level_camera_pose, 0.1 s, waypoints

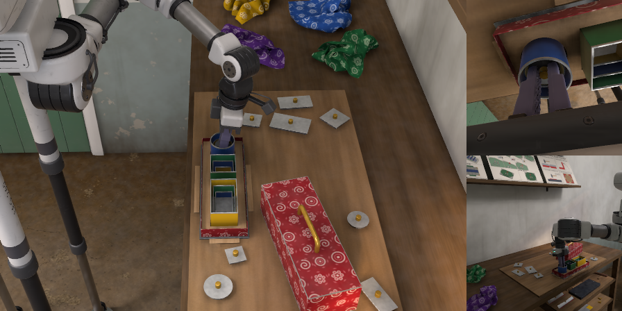R -19 966 1060, -17 99 -1, 3 0 -100, 10. Base. Camera 1037, 0 69 72, 100 0 0
R495741515483599499503500400010 B500500500

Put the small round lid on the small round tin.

R496743515483599499503500400000
